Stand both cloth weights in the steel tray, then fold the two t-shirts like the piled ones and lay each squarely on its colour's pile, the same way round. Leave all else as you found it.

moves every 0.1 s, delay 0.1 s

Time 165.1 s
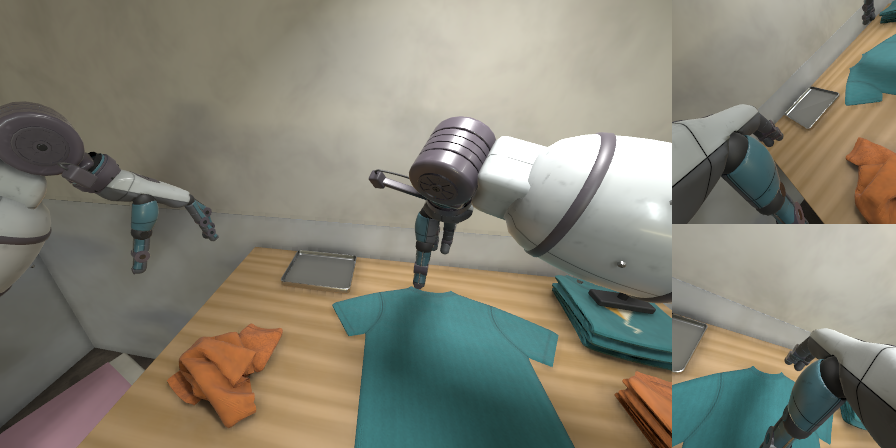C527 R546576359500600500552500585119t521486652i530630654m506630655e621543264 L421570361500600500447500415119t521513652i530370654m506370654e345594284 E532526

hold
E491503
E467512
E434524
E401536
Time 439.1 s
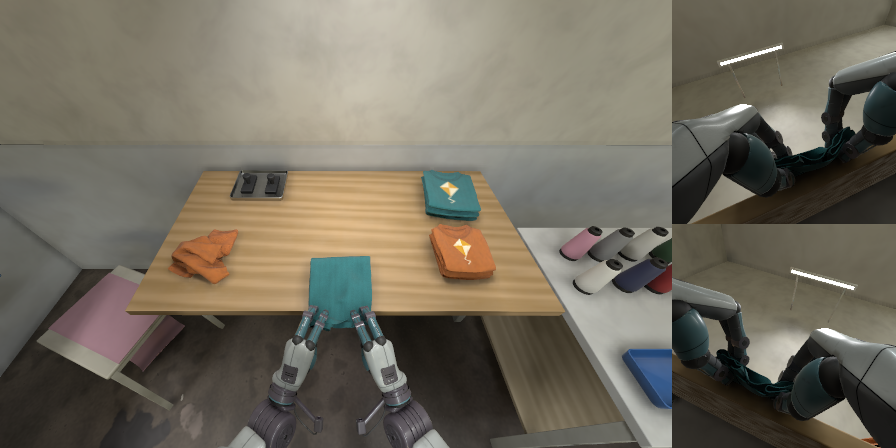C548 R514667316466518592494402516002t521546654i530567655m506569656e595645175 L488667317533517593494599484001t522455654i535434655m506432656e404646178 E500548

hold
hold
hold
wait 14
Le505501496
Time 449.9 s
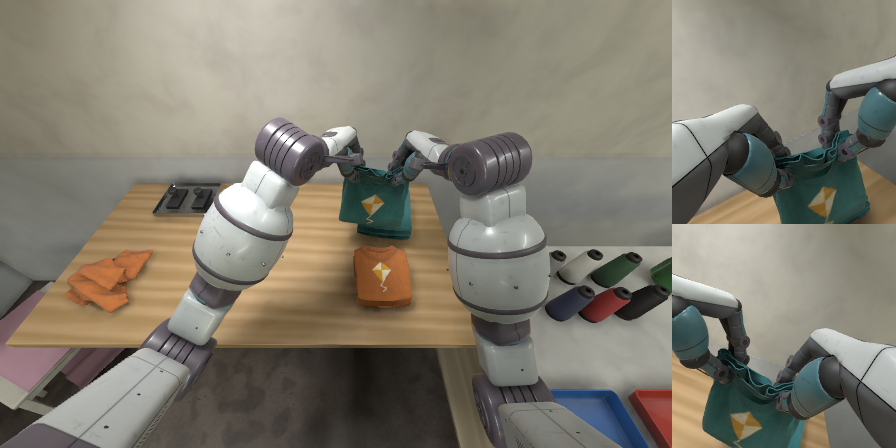C548 R535598375469590531503468595000t521547654i532566655m506567655e580646266 L511598378537590525484532407001t520455654i532435655m506433656e423636283 E500548

B507480500
B505483500
B504487500
B503491500
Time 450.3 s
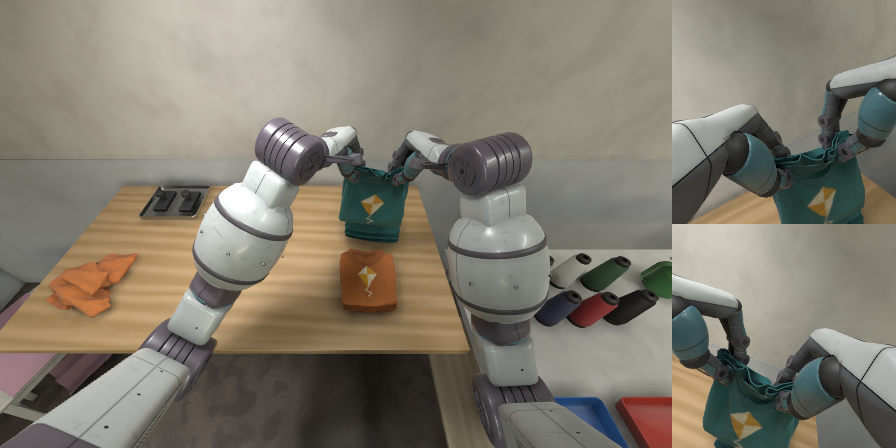C548 R535598375469590531503468595000t521547654i532566655m506567655e580646266 L511598378536590525484532407001t520455654i532435655m506433656e423636283 E500548

hold
hold
hold
hold
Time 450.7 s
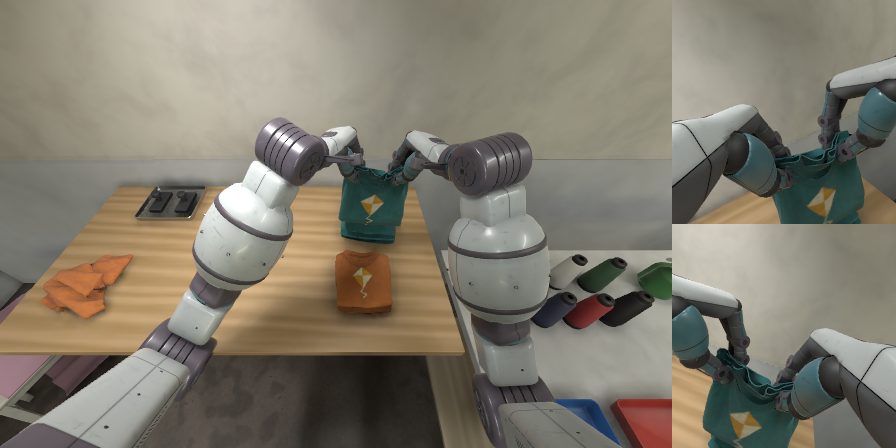C548 R535598375469590531503468595000t521547654i532566655m506567655e581646266 L511598378537590525484532407001t520455654i532435655m506433656e423636283 E500548

hold
hold
hold
hold
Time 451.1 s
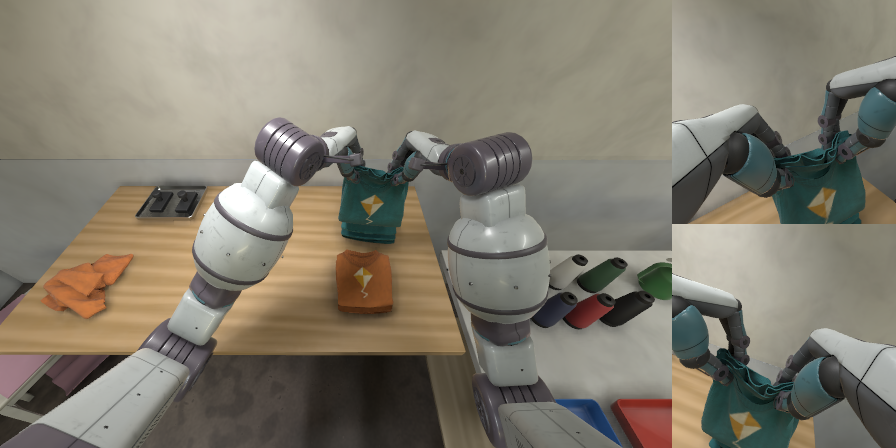C548 R535598375469590532503468595000t521547654i532566655m506567655e580646266 L511598378537590525484532407001t520455654i532435655m506433656e423636284 E500548

hold
hold
hold
hold
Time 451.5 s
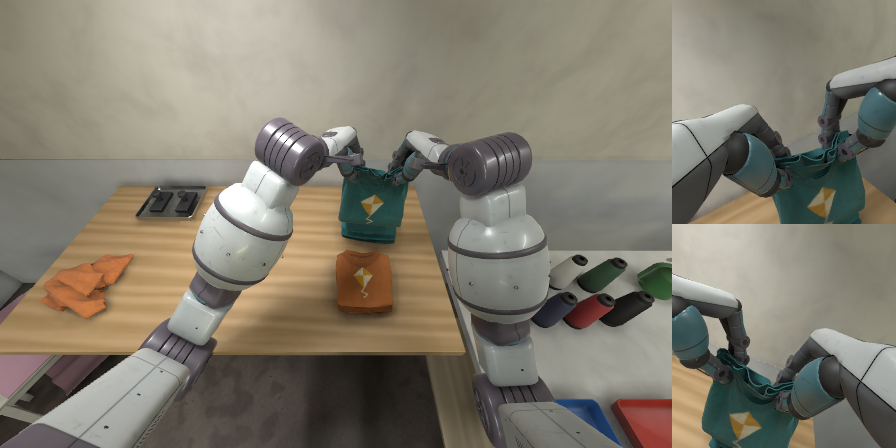C548 R535598375469590532503468595000t521547654i532566655m506567655e581646266 L511597378537590525484532407001t520455654i532435655m506433656e423636284 E500548

hold
hold
hold
hold
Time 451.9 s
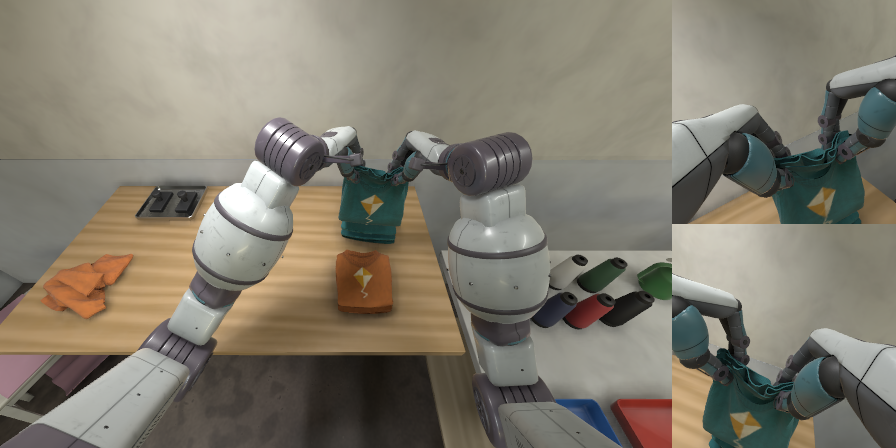C548 R535598375469590532503468595000t521547654i532566655m506567655e581646266 L511597378537590525484532407001t520455654i532435655m506433656e423636284 E500548

hold
hold
hold
hold
hold
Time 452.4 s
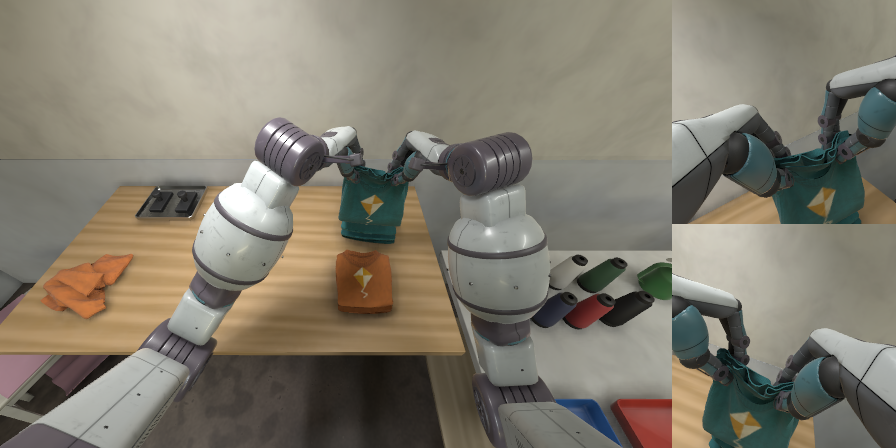C548 R535598375469590532503468595000t521547654i532566655m506567655e581646266 L511597378537590525484532407001t520455654i532435655m506433656e423636284 E500548

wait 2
R501504501499500500500 L501505501499500500500
R503509503 L503510503498500500500
R504515505498500500500 L504515505498500501500
R505518507497500501500 L504518507497500501500
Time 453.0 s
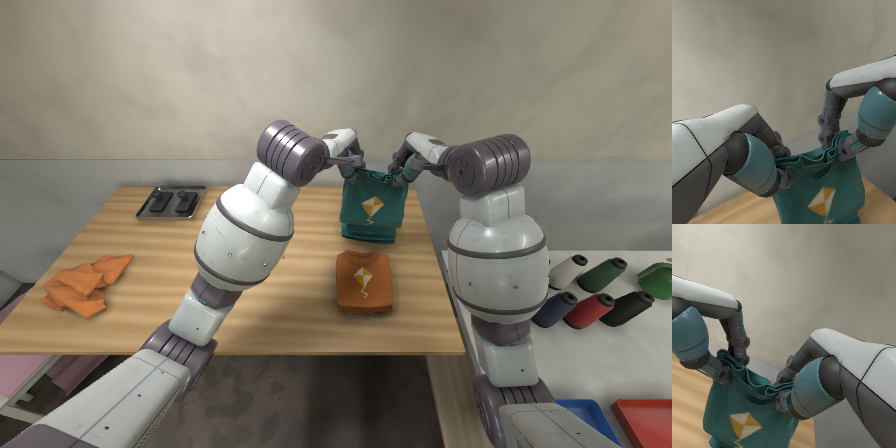C548 R536600376469590531503469595000t521547654i532566655m506567655e581646265 L511600378537590524484531406001t520455654i532435655m506433656e424636283 E500548

R504519508496501501500 L503520508496500500500
R503519509495501501500 L502520510495500500500
R501519511494500501500 L502518511494500501500
R502517514494500500500 L502516514494500501500
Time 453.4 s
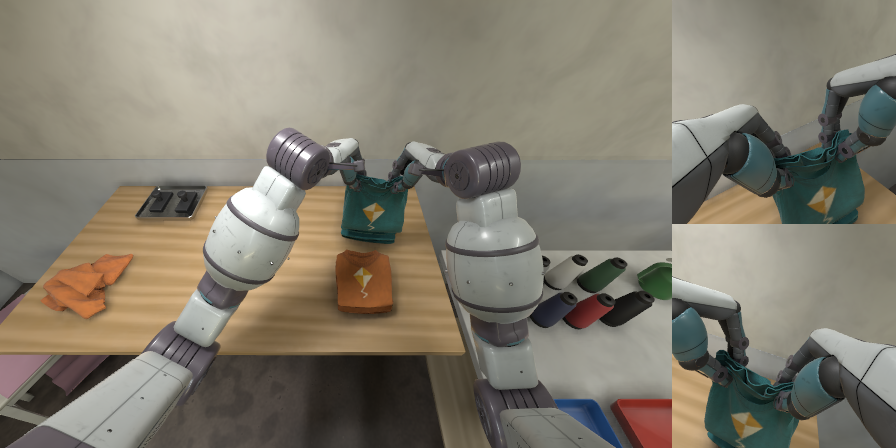C548 R537609380468592524504476597000t521547654i532566655m506567655e581647265 L513609382536592517484524404001t520455654i532435655m506433656e426637283 E500548

R503513517494500500500 L503513517494500501500e496488514
R503510520493500501500 L503511520493500501500e489481521
R502508521493500501500 L501509521494500501500e495482520
R502509521494500500500 L501509521494500500500e504488516
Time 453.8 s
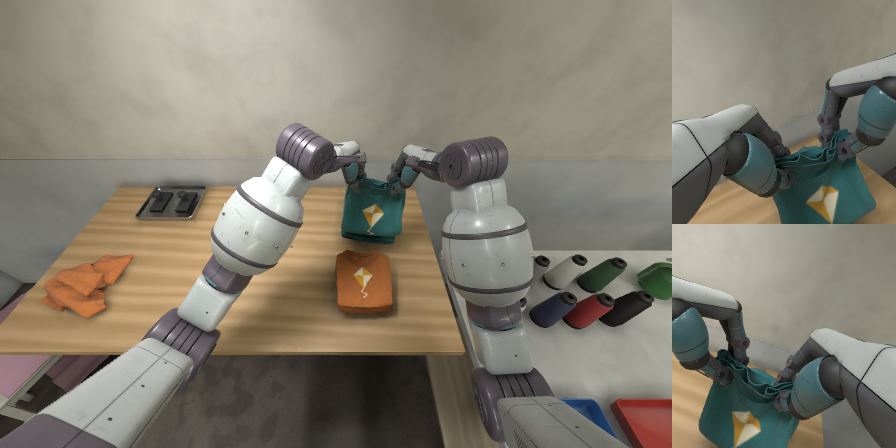C548 R538615387467593515504486599000t521547654i532566655m506567655e580643272 L514615390534594508484514402001t520455654i532435655m506433656e424631291 E500548

R503509521494500500500 L503509520494500500500e507489515
R503510520494500501500 L504509520493500501500e502485518
R503510519494500501500 L503511519493500501500e496481519
R502513519493500501500 L501512519494500500500e499483516
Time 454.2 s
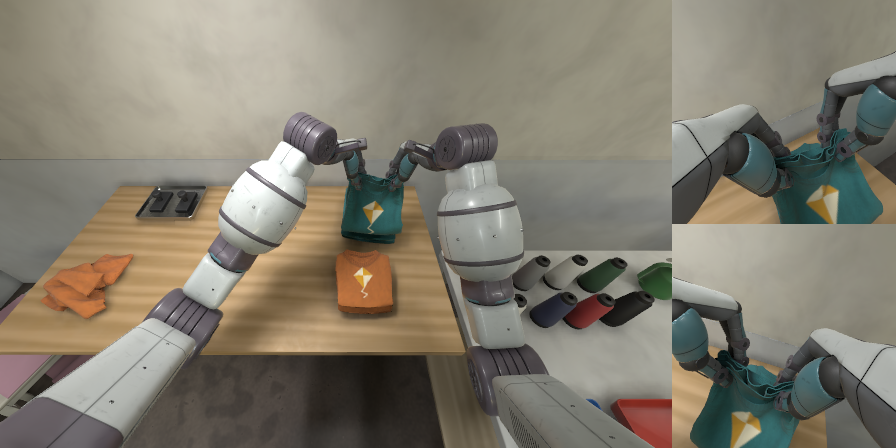C548 R539618395467594507504494600000t521547654i532566655m506567655e579640278 L514618397533594500484505402001t520455654i532435655m506433656e425626296 E500548

R502512519493500500500 L502513519494500500500e505487513
R502513518494501500500 L503514518493500501500e503485515
R503514517494501501500 L503515517494500501500e499482516
R503515517494500501500 L502514517494500501500e502485513
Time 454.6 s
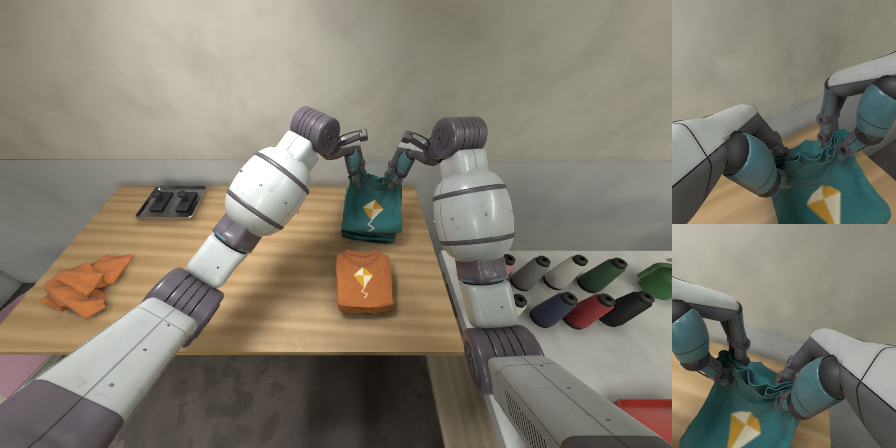C548 R540624402466594497504505600000t521547654i532566655m506567655e578635285 L515624405533594490484495402001t520455654i532435655m506433656e426619303 E500548

R502515516495500500500 L502514516495500500500e508489510
R502516515495500500500 L502517515495500500500
R502516515496500500500 L501516515496499501500
R502517514496500501500t504532487e506491509 L502517514496499501500
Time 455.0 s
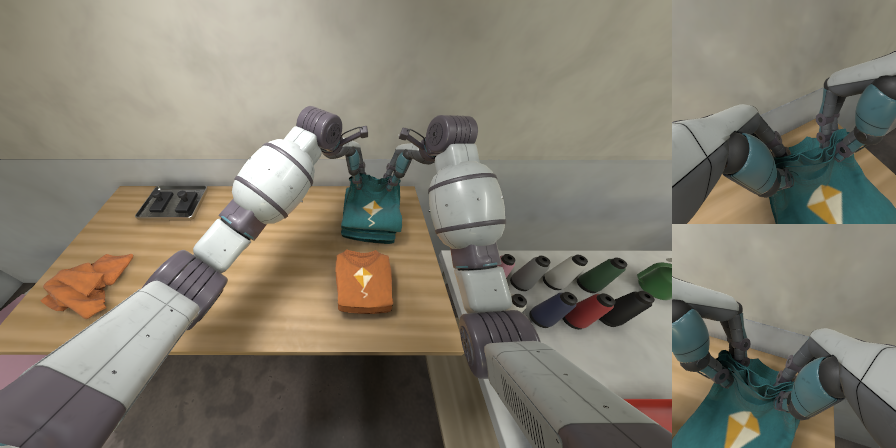C548 R541632410465593487504515599000t521547654i532566655m506567655e576630292 L516632412532593481484485402001t520455654i532435655m506433656e430613309 E500548

R501518513497500501500e513490508 L502518513496500500500
R503518513498501500500e509492507 L501518513497500500500
R502516511499501500500 L501516511
R501515508 L501515508
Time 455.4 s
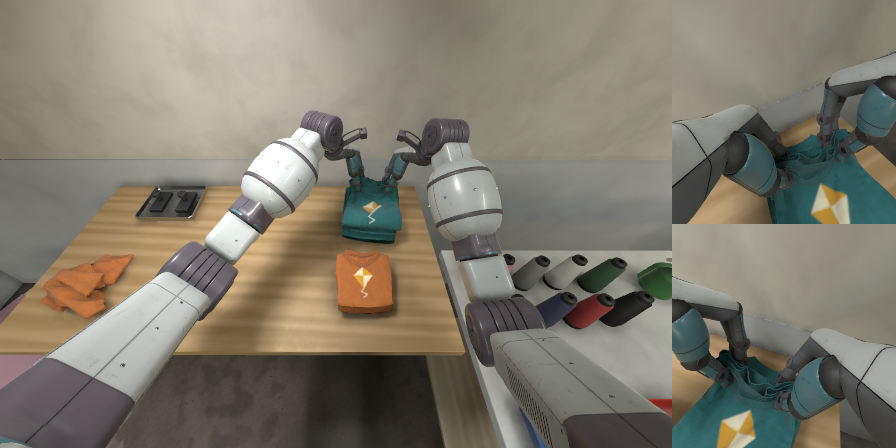C548 R541639415464592483504520598000t521547654i532566655m506567655e579627294 L517639418531592475484480403001t520455654i532435655m506433656e435611311 E500548

R500511506 L500511506
R500508504 L500508504
R500504502 L500505502
hold
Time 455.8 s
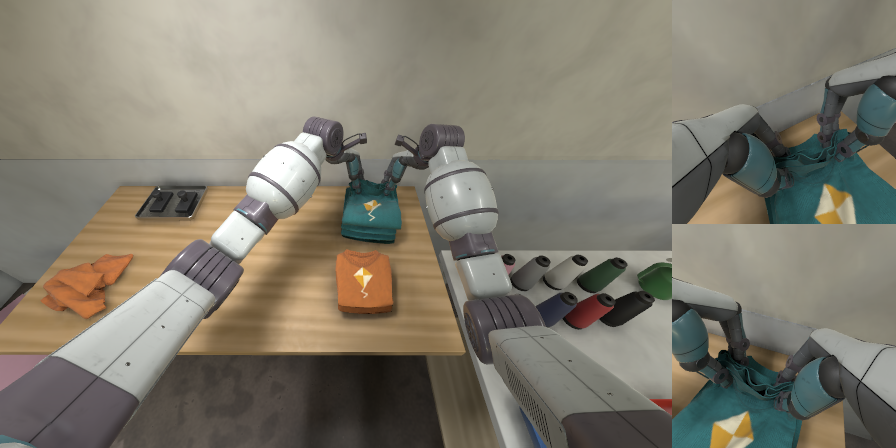C548 R541644418464592483504520598000t521547654i532566655m506567655e578627295 L517644420531592476484480403001t520455654i532435655m506433656e436611312 E500548

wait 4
R500501500
hold
hold
hold
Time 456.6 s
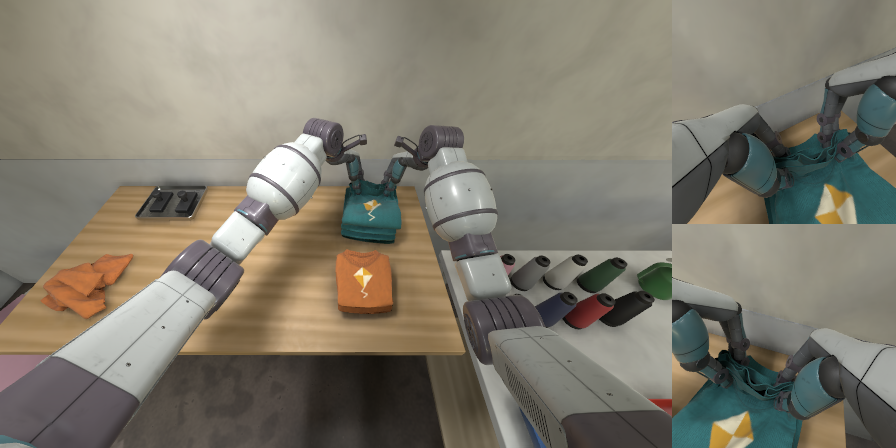C548 R541644418464592483504520598000t521547654i532566655m506567655e578627295 L517644420531592476484480403001t520455654i532435655m506433656e436611312 E500548

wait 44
Rt504530488i497483492m501490495 Lt504469488i497517492m500511494
Rt502517493i497493496m500498497 Lt503482493i498507496m500503496
Rt501498498i498509500m500508499 Lt502500498i499492499m500492499
Rt501489499i498515500m500512499 Lt502509499i500486500m500487499
Rt501487500i499513500m500512500 Lt502511500i500486500m500488500
